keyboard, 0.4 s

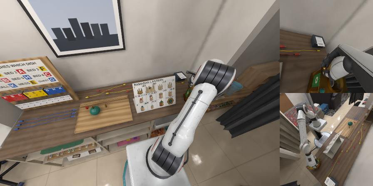R 514 647 698, 0 100 1, 43 -1 90, 7, tips 14 51 176, 37 75 178, 14 84 177, -14 59 88, -31 59 79. Base. Head -15 48. Camera 1597, 0 74 67, 100 0 0

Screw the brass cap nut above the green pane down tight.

> x7 thumb 3 1 -2 index -4 3 -1 middle -4 -4 2
